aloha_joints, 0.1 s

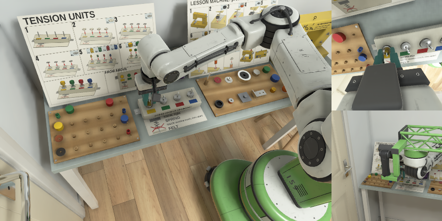R joints 112 89 -104 121 82 -79 98, 563 -396 54, 0 0 -100, -100 -5 0, 21. Torso joints 370. Base. Camera 722 42 704, -26 -49 -83, -95 30 12
[1.946, 1.553, -1.813, 2.120, 1.431, -1.372, 1.715, 0.23, 0.370, 0.000, 0.000, 0.000]

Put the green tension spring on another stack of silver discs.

[1.948, 1.566, -1.791, 2.127, 1.453, -1.384, 1.716, 0.23, 0.370, 0.000, 0.000, 0.000]
